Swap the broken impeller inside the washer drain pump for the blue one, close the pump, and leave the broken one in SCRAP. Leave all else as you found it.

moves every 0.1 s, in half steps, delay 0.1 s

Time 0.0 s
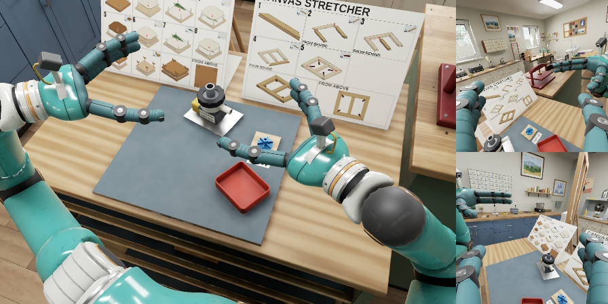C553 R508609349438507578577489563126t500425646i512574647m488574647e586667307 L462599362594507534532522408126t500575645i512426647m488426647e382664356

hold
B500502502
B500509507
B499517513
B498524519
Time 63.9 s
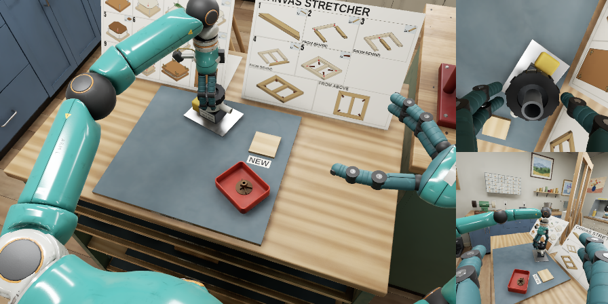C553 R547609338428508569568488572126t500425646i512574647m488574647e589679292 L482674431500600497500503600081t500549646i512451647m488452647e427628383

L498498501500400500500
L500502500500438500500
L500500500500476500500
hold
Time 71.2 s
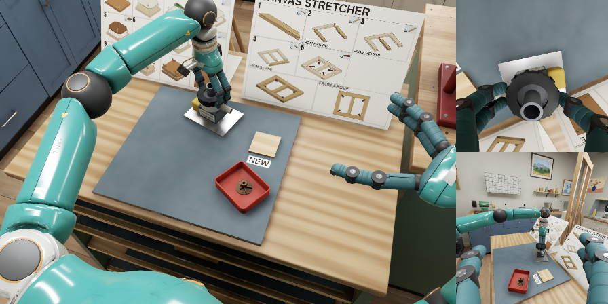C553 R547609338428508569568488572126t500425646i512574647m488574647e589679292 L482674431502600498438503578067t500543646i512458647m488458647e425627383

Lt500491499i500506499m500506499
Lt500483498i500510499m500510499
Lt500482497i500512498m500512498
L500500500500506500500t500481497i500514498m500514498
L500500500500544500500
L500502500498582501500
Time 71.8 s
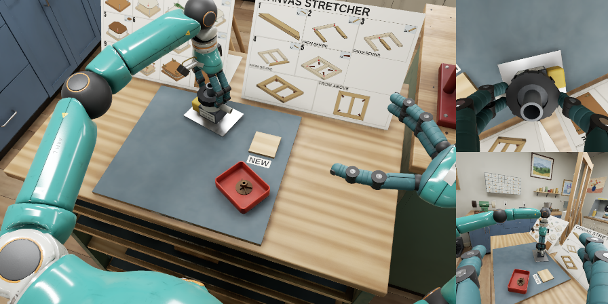C553 R547609338428508569568488572126t500425646i512574647m488574647e589679292 L482674431502600498442503582065t500542646i512459647m488459647e425627383

L500502500498602501500
L500502500500606500500
L500502500500606500500
L500502500500606500500
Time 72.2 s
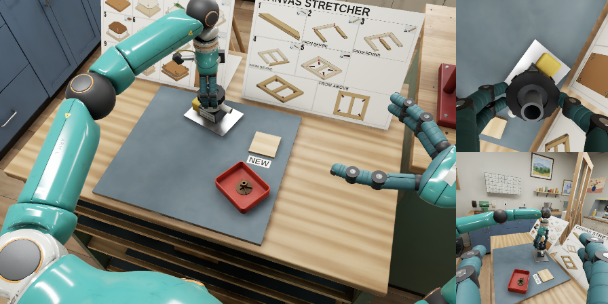C553 R547609337428508569568488572126t500425646i512574647m488574647e589679292 L482674431500600498513502599065t500542646i512459647m488459647e427628383

L500502500498606501500
L500502500498606501500
L502502499498606501500
L502502499500606500500
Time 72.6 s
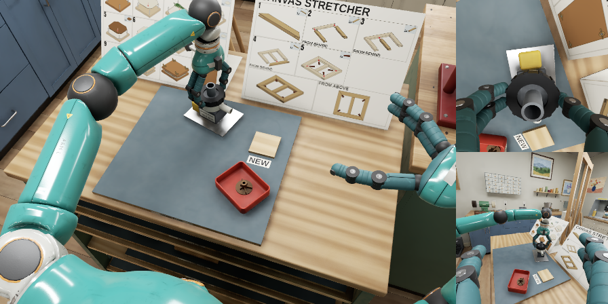C553 R547609338428508569568488572126t500425646i512574647m488574647e589679292 L482675431498600498579503561065t500542645i512459647m488459647e428628383

L502502499500606500500
L502502499498606501500
L502502499498606501500
L502502499498606501500
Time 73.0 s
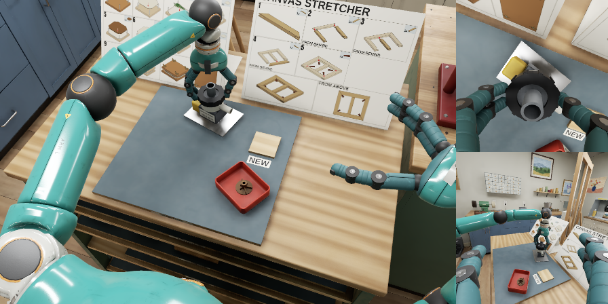C553 R547609338428508569568488572126t500425646i512574647m488574647e589679292 L482675431497600500599503487065t500541645i512459647m488459646e427629383

L499502498498604501500
L499502498500604500500
L502502499500606500500
L500500500500604500500
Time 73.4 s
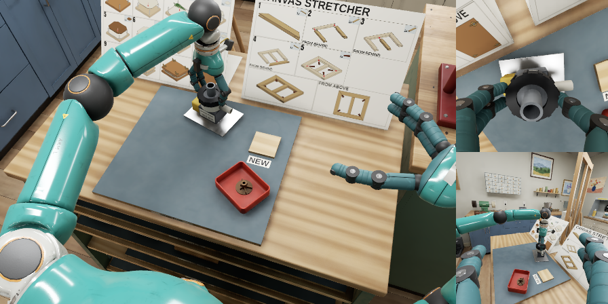C553 R547609338428508569568488572126t500425646i512574647m488574647e589679292 L482675431498600502561503421065t500541645i512459647m488459646e425629383

L500500500498594501500
L500500500498580501500
L501500497500564500500
L499500498500550500500
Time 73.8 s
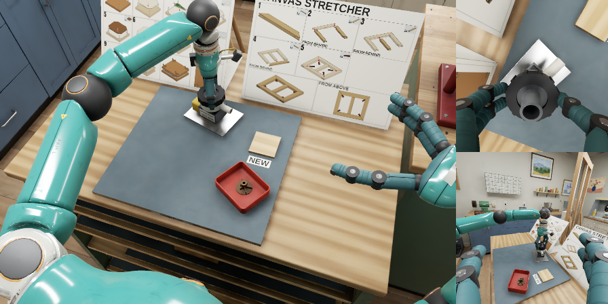C553 R547609338428508569568488572126t500425646i512574647m488574647e589679292 L482675431500600502500502400065t500541645i512459646m488459646e424629384

L500500500500530500500
hold
hold
hold
Lt500491499i500508499m500508499
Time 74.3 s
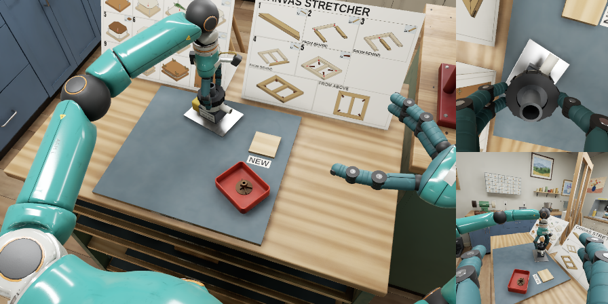C553 R547609338428508569568488572126t500425646i512574647m488574647e589679292 L482675431500600503484503401065t500541645i512459646m488459646e424630384

Lt500499500i500500501m500500501
Lt500502500i500498500m500498500
Lt500503500i500497500m500497500
Lt500504500i500497500m500497500
Li500496500m500497500
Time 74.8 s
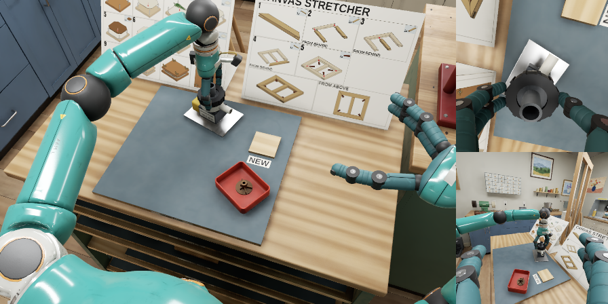C553 R547609337428508569568488572126t500425646i512574647m488574647e589679292 L482675431500600503483503402071t500544645i512456647m488456647e424630384

Lt500503500i500498500
hold
L500484500t500508500i500493500m500493500
L499452498
L499428492504496499500
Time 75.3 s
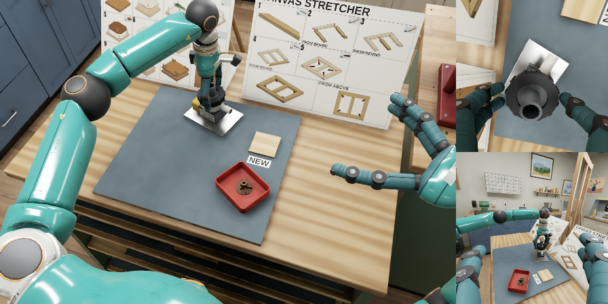C553 R547609338428508569568488572126t500425646i512574647m488574647e589679292 L482674431500600503482503402078t500548645i512453647m488453647e424629384

L493424483510490494500
L485430474517484489500
L479438463520480486500
L478452459522478485500e416476490
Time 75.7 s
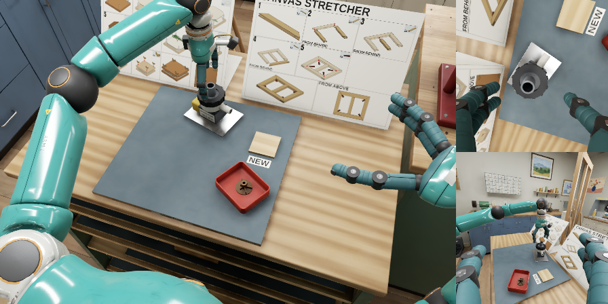C553 R547609338428508569568488572126t500425646i512574647m488574647e589679292 L480658428504599510489511401089t500554645i512447647m488448647e417622383

L480464461523478482500e419480487
L482474466520480479500
L485480472519480477500
L485484474520478479500
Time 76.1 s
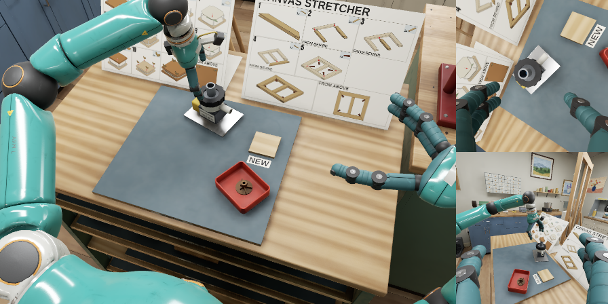C553 R547609337428508569568488572126t500425646i512574647m488574647e589679292 L476650420514595528508527404089t500554645i512447647m488447647e400618380

L486486471520478479500
L486484469519480477500
L486486469519480477500
L487488473518482480500
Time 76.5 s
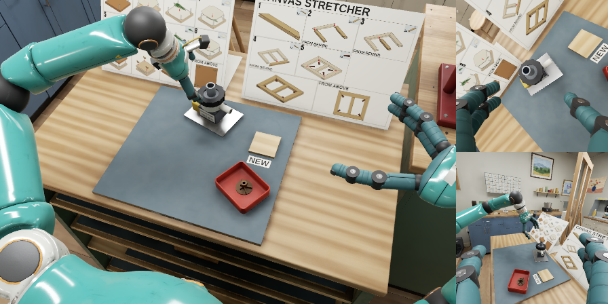C553 R547609337428508569568488572126t500425646i512574647m488574647e589679292 L473646414523586545528538412089t500554645i512447647m488447647e388617377

L490490480514486486500
L493494488507492491500
hold
hold
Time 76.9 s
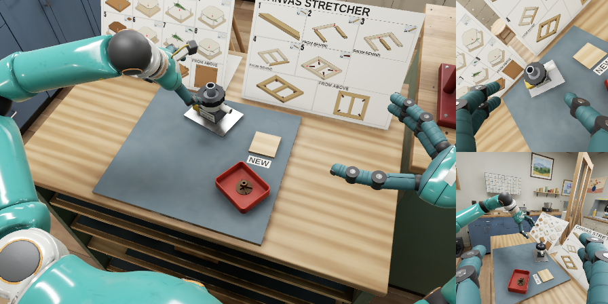C553 R547609337428508569568488572126t500425646i512574647m488574647e589679292 L471644410528578556542543420090t500554645i512447647m488447647e382617374

L500500500500500500500
hold
hold
hold
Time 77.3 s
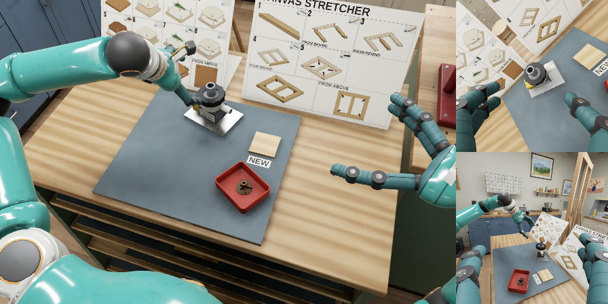C553 R547609338428508569568488572126t500425646i512574647m488574647e589679292 L470644410528578557542543420090t500554645i512447647m488447647e381617374

hold
hold
hold
hold
